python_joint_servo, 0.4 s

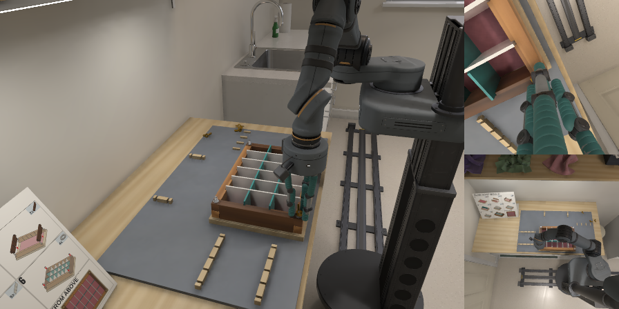R joints -19 -61 47 101 -10 37 144, 275 432 97, 0 0 -100, -96 -28 0, 26. Torso joints 875. Base. Camera 205 1134 671, 29 -81 -50, -95 -31 -3
arm.servo_j([-0.327, -1.072, 0.825, 1.757, -0.168, 0.654, 2.517])
arm.gripper.move(0.026)
torso.move(0.875)
base.move(0.000, 0.000, 0.000)

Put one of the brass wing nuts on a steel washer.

arm.servo_j([-0.331, -1.067, 0.798, 1.761, -0.178, 0.684, 2.515])
arm.gripper.move(0.027)
